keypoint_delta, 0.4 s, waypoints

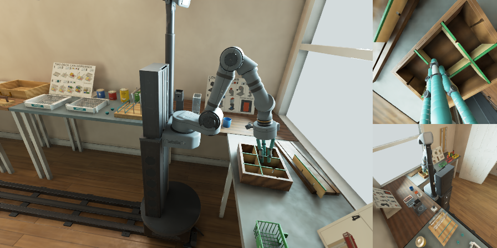R 425 534 705, 25 97 -4, -19 0 -98, 21. Base. Camera 580, 3 46 89, 100 -6 0

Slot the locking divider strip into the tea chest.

R499480500 B500500500
